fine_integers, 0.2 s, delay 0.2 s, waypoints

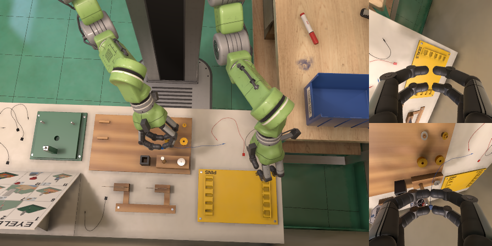R 432 24 107, 53 33 -79, -10 94 33, 0, tips 18 -7 130, 18 7 130, -18 10 130, -18 -9 131. L 498 313 128, 43 14 -89, 83 32 45, 6, tips 18 11 130, 18 -11 130, -18 -11 131, -18 11 131. Base. Camera 595 89 976, -26 -1 -97, -3 100 0
43235,2416,10684,-26,25352,4638,0,1842,-707,13016,1842,668,12963,-1842,974,13049,-1842,-923,13051,49815,31307,12804,16020,23102,5407,611,1842,1107,13042,1842,-1104,13023,-1842,-1094,13067,-1842,1092,13066,0,0,0

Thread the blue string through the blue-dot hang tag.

43259,2433,10682,-98,25344,4707,0,1842,-626,12980,1842,525,12954,-1842,676,12932,-1842,-626,12943,45383,24783,9429,17633,24387,1782,578,1842,1129,12976,1842,-1124,13034,-1842,-1147,13070,-1842,1147,13069,1,0,1
